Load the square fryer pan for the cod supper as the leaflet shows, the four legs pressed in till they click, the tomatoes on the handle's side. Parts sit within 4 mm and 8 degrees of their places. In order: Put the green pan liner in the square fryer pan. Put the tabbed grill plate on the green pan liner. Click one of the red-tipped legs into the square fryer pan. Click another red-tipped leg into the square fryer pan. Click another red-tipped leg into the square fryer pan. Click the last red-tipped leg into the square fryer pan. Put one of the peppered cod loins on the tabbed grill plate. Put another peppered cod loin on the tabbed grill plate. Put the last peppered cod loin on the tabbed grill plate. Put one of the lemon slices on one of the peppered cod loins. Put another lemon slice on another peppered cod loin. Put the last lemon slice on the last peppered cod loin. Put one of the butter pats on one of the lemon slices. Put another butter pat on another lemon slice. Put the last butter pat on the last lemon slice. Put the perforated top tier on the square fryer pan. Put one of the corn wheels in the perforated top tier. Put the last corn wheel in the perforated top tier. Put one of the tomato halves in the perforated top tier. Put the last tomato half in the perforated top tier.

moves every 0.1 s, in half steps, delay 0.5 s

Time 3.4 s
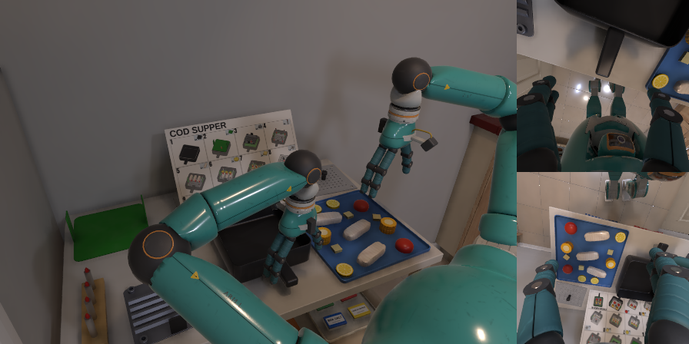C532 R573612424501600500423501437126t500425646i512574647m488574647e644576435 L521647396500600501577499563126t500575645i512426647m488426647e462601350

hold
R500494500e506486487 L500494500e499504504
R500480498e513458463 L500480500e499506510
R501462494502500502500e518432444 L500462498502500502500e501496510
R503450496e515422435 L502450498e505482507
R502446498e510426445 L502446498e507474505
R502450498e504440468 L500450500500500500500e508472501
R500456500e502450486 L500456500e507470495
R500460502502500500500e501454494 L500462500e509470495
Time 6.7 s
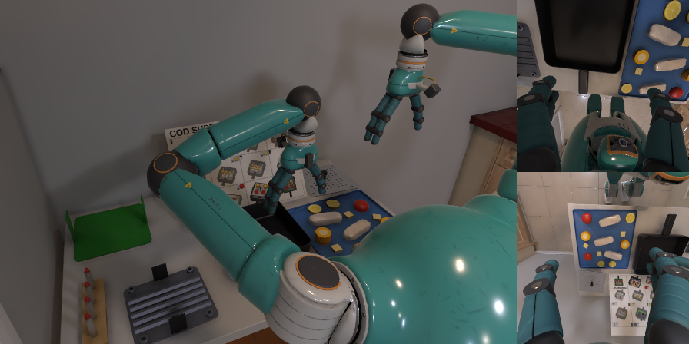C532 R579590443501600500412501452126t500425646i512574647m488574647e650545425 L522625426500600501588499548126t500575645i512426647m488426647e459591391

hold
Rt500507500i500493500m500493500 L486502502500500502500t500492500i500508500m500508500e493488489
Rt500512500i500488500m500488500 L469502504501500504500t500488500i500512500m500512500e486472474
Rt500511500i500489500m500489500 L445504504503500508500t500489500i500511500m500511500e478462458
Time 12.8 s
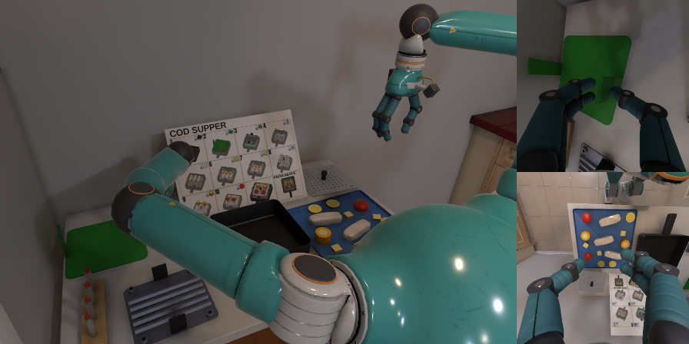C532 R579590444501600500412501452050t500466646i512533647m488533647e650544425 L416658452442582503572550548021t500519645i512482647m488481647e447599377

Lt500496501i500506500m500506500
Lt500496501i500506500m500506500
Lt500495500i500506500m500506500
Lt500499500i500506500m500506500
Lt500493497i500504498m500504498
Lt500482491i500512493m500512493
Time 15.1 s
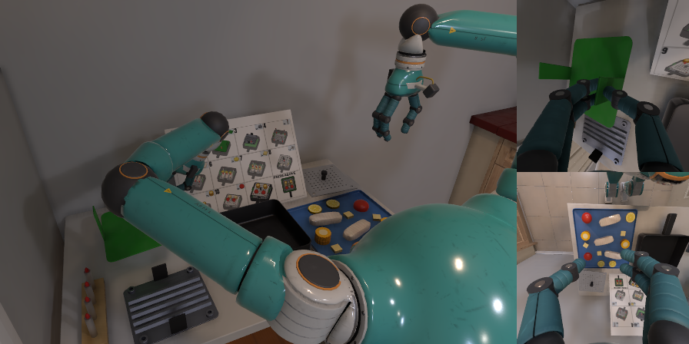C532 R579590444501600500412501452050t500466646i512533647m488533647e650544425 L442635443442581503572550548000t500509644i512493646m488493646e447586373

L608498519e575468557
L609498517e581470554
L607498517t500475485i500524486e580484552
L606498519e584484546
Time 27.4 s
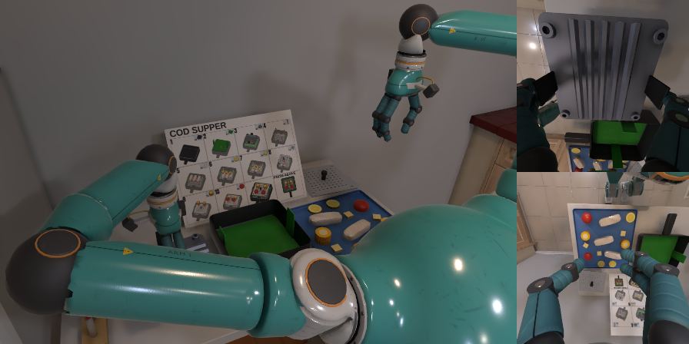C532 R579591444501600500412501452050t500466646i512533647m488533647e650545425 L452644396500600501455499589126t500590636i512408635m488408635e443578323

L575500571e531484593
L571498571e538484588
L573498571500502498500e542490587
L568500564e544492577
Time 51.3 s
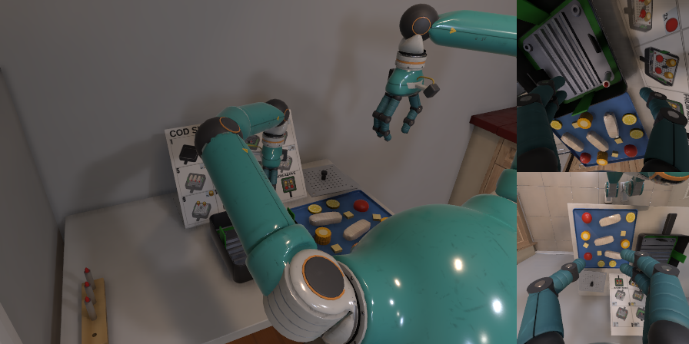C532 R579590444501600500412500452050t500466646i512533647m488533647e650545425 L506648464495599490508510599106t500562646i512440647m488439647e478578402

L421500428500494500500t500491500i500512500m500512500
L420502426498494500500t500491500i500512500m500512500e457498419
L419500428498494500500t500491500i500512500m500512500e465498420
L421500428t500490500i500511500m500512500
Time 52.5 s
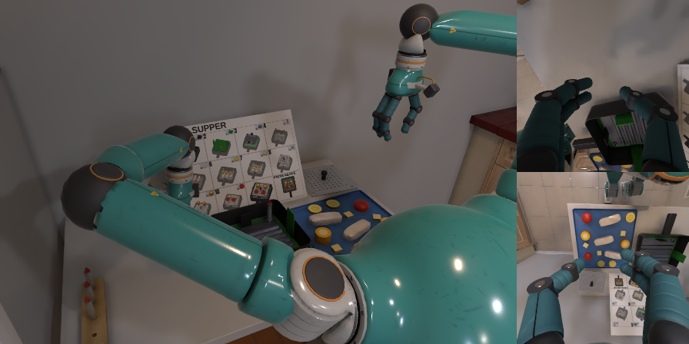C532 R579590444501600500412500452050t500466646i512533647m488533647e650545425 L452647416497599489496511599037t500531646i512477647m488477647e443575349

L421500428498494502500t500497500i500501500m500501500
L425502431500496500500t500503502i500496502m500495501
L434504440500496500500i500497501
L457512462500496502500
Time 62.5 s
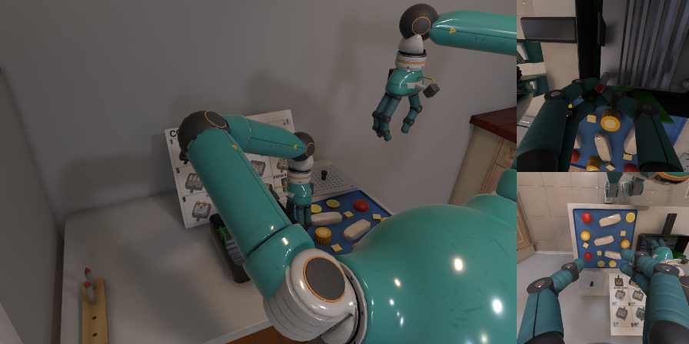C532 R579590444501600500412501452050t500466646i512533647m488533647e650545425 L525659434500598481460517590000t500507643i512486648m488504641e475573397

hold
Lt500487493i500515494m500506497
Lt500499500i500501500m500501500
Lt500501500i500499500m500499500
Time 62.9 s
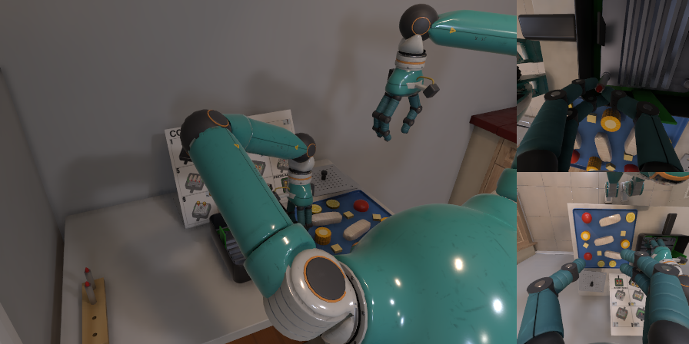C532 R579590444501600500412501452050t500466646i512533647m488533647e650544425 L526660434500598481460517590000t500507643i512486648m488504641e475573398

Lt500502500i500498500m500498500
L500502500t500503499i500497499m500496499
Lt500508500i500493499m500486502
Lt500509502m500482504
Lt500508502i500498499m500484504
Lt500505502m500489503
Lt500503501
L498490500i500501500
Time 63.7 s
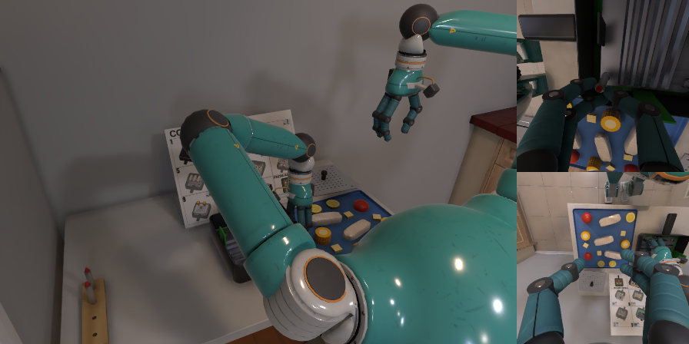C532 R579590444501600500412501452050t500466646i512533647m488533647e650544425 L526660434500598481460517590001t500510643i512483648m488501641e475573398

L498470500m500498500
L483450494t500501500
L454438481500502500500m500499500
L427448472500504500500
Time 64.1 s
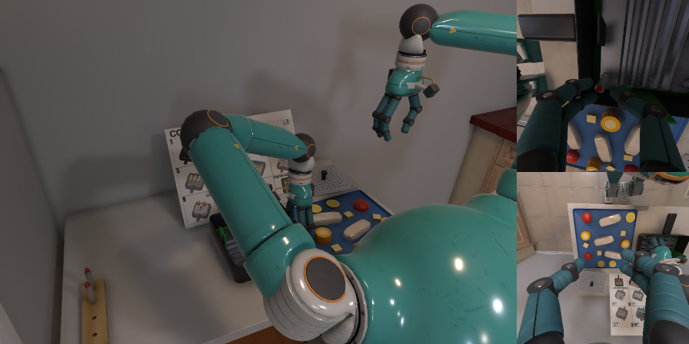C532 R579590444501600500412501452050t500466646i512533647m488533647e650544425 L526660434500598481460517590021t500519645i512478647m488483646e475573398

L410474465502506500500
L402494462502508500500
L400500462500508500500e444502427
L398500461500506500500
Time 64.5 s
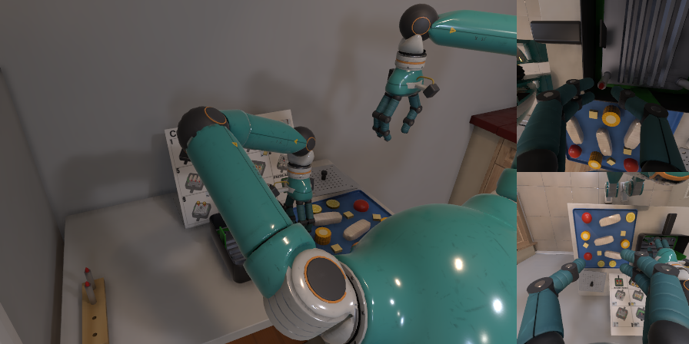C532 R579590444501600500412501452050t500466646i512533647m488533647e650544425 L524654433500598481460517590024t500521646i512479647m488480646e474570395

L400500462502506500500
L400500462502508502500
L400502462500508502500
L398502461500506500500e470514427
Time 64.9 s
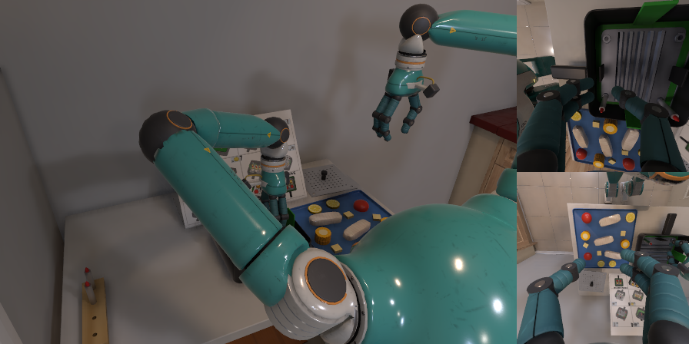C532 R579590444501600500412500452050t500466646i512533647m488533647e650544425 L505646426500599483464516592025t500521646i512479647m488480646e461567380

L400500462502506500500e476514428
L402498462502506500500e481514433
L400502462500506500500
L400498464502508500500
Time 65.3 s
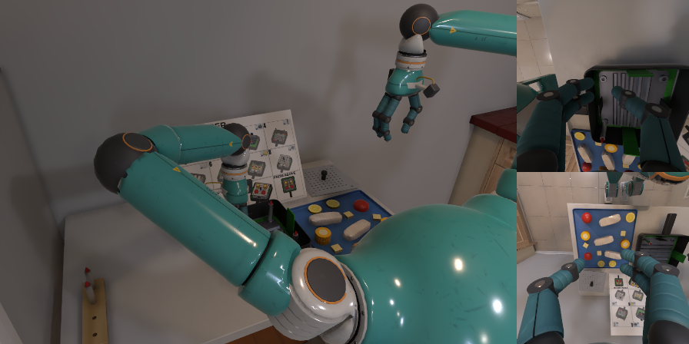C532 R579590444501600500412500452050t500466646i512533647m488533647e650545425 L483646418499599484469514594025t500521646i512479647m488480646e450570363

L400502462502508500500
L400500462502508502500
L400500462502506502500
L400500462502506500500
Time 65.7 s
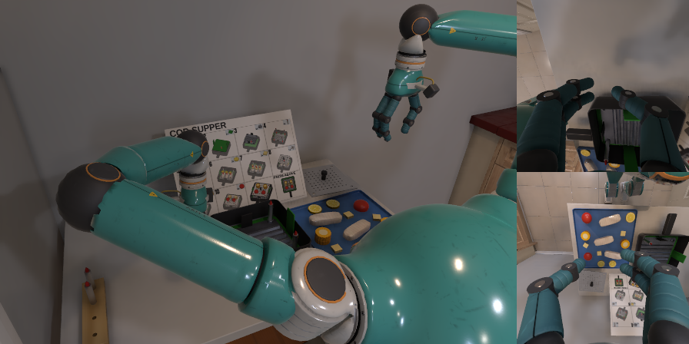C532 R579591444501600500412501452050t500466646i512533647m488533647e650545425 L460647409498599485473514595025t500521646i512479647m488480646e444573347

L400500462502508500500e499506478
L402500464
L410500467502506502500
L433508474500506500500
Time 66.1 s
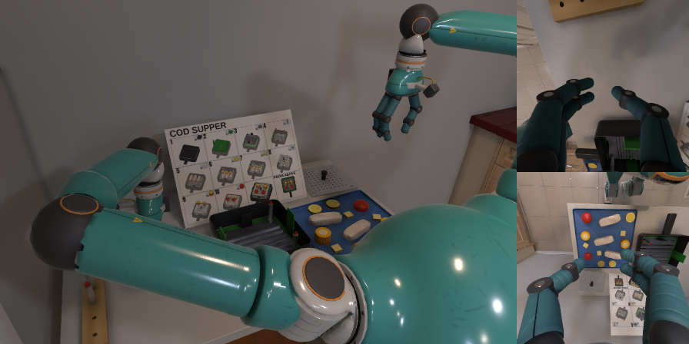C532 R579590444501600500412500452050t500466646i512533647m488533647e650545425 L438647401498599487479512597025t500521646i512479647m488480646e441578335

L462516485500504500500
L484518496
L496510499
hold
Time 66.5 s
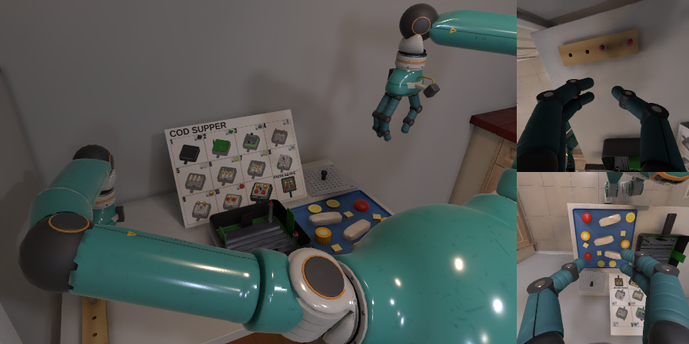C532 R579590444501600500412501452050t500466646i512533647m488533647e650544425 L416646393497599489483511598025t500521646i512479647m488480646e441580329

hold
hold
hold
L500510500
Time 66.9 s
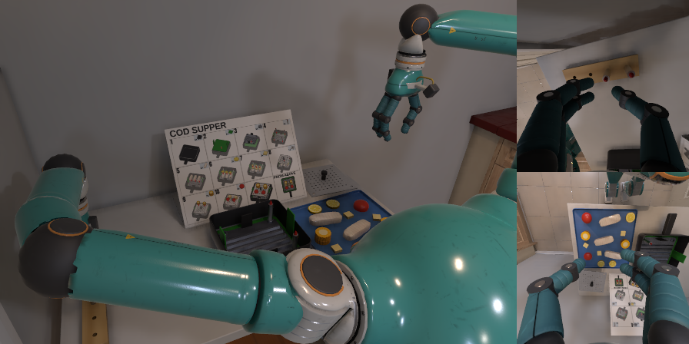C532 R579591444501600500412501452050t500466646i512533647m488533647e650544425 L405649389497599489487511599025t500521646i512479647m488480646e440582329

L502524502
L502536502
L502538502
L500532500
L500522500
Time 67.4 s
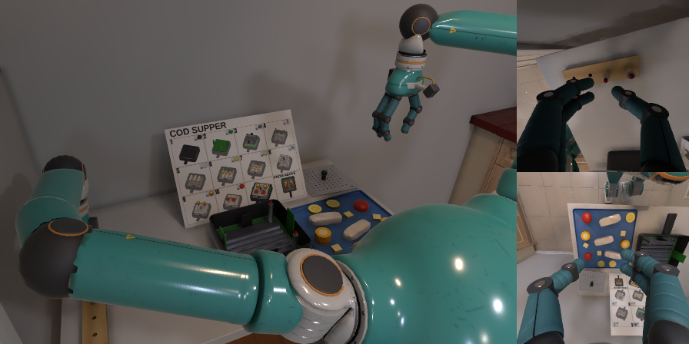C532 R579590444501600500412501452050t500466646i512533647m488533647e650544425 L406650389497599489486511598025t500521646i512479647m488480646e440582329

L500512500
hold
hold
Lt500496500i500504500m500503500
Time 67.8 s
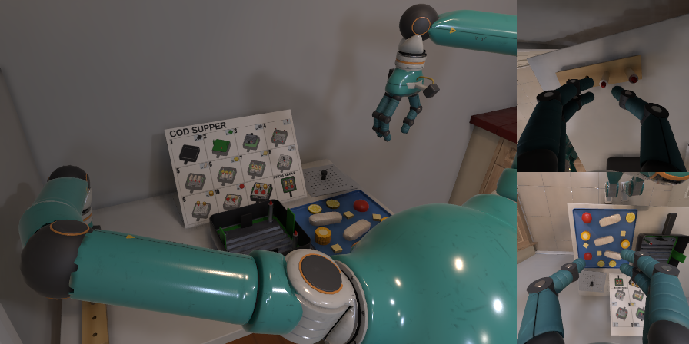C532 R579590444501600500412501452050t500466646i512533647m488533647e650544425 L406656390497599489486511598025t500521646i512479647m488480646e440583330

Lt500495500i500505500m500504500
Lt500495500i500505500
Lt500495500i500505500m500504500
Lt500495500i500505500m500504500
Lt500495500i500505500m500504500
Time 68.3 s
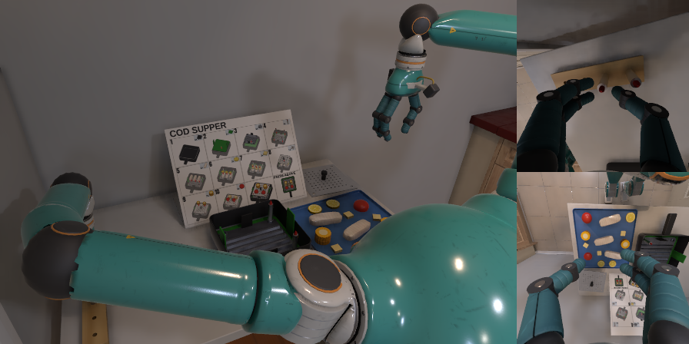C532 R579590444501600500412501452050t500466646i512533647m488533647e650544425 L406660390497599489486511598025t500521646i512479647m488480646e439584331

Lt500495500i500505500m500504500
L500500500498502500500t500500499i500500499m500504501
Lt500501499i500500499m500504500
L500500500500500500500m500505500
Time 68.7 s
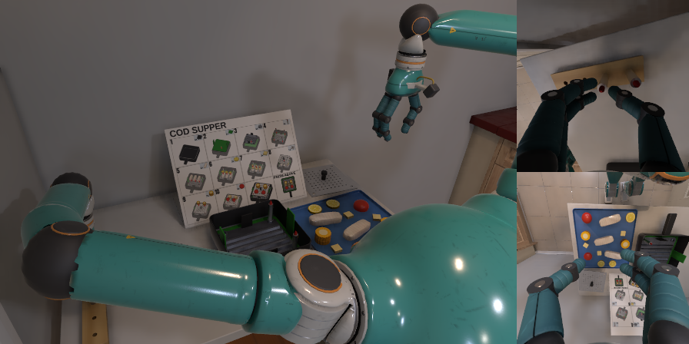C532 R579590444501600500412501452050t500466646i512533647m488533647e650544425 L406660390497599489486511598014t500516646i512485647m488484646e439584331

Lm500506500
hold
Lt500490496i500508497m500507497
Lt500479490i500517493m500514492
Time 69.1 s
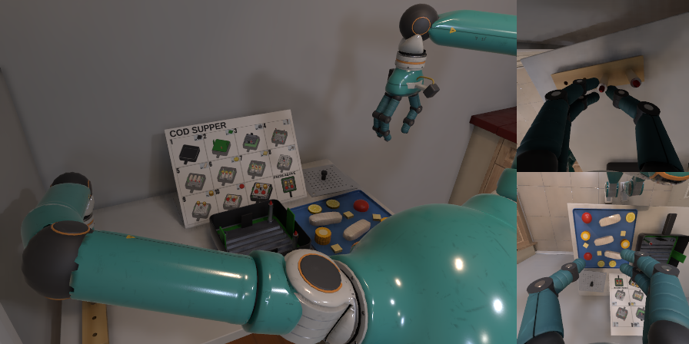C532 R579590444501600500412501452050t500466646i512533647m488533647e650544425 L406659390497599489487511599008t500512646i512487647m488488646e439584331

L500496500t500472483i500524488m500519487
L500480502t500475485m500515491
L503458505i500527487
L518434515
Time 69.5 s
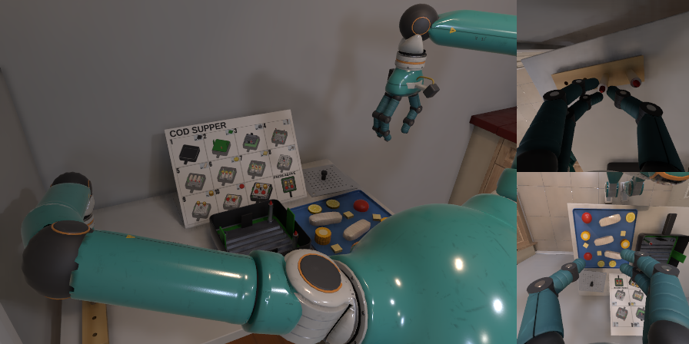C532 R579590444501600500412501452050t500466646i512533647m488533647e650544425 L406659390497599488487511599007t500514645i512486647m488494647e439584331

L533420527500502500500t500477487e509472509
L554432546500508500500
L570458562498514500500
L579480570498516500500
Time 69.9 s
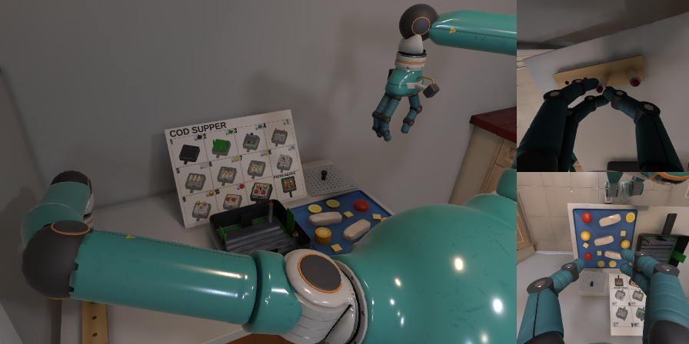C532 R579590444501600500412501452050t500466646i512533647m488533647e650544425 L406658390497599488487511599000t500508643i512486646m488503641e440584331

L581496570500516500500
L583500570500516500500
L583500570500516498500e511486564
L583500572500516498500i500528486e517482565
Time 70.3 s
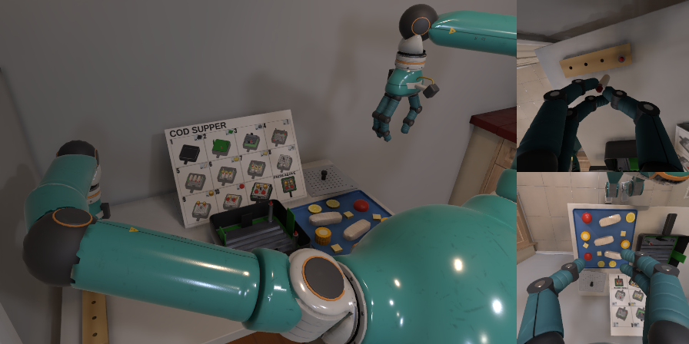C532 R579591444501600500412501452050t500466646i512533647m488533647e650545425 L413643396497599489490511599000t500508643i512486647m488503642e441579332

L581500570500516500500
L581502568500516500500
L581498570502516498500
L581500570502514498500
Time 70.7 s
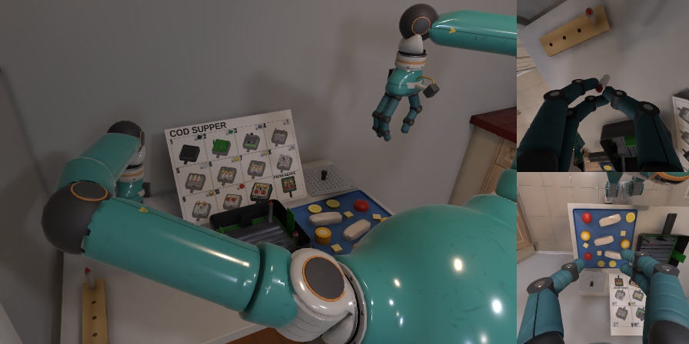C532 R579590444501600500412501452050t500466646i512533647m488533647e650545425 L431640411495599489502512599000t500508643i512486647m488503642e442576344

L583500572500516500500e540490574
L581504570500516500500
L576512565500516500500
L558534549500514498500
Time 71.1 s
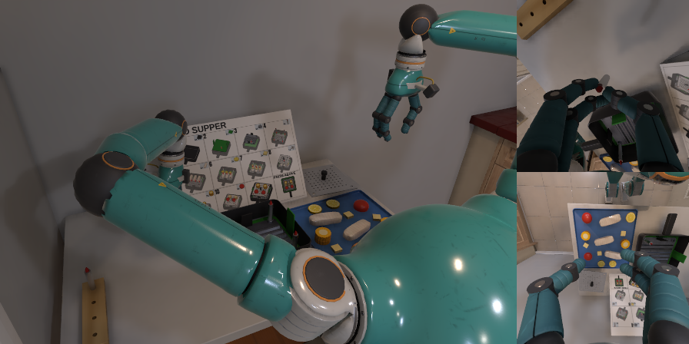C532 R579591444501600500412501452050t500466646i512533647m488533647e650545425 L450640427493599489514512598000t500508643i512486647m488503642e447573359

L538552532502512498500t500478488i500529485
L518548515502508500500
L506534503
L500516500500502500500
